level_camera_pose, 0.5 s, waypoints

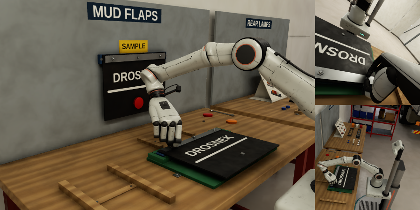R 51 417 1044, 0 100 1, 38 1 -92, 0, tips 25 52 155, 26 80 157, 9 64 89, -14 61 80, -31 60 72. Base. Camera 460, 0 23 97, 100 -1 0
R513604511500600501538501408000t500500500i500500500m500500500r500500500l500500500 B500500500

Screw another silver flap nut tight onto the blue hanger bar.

R513605511498600501563501422000t500499500i500501500r500499500l501500500
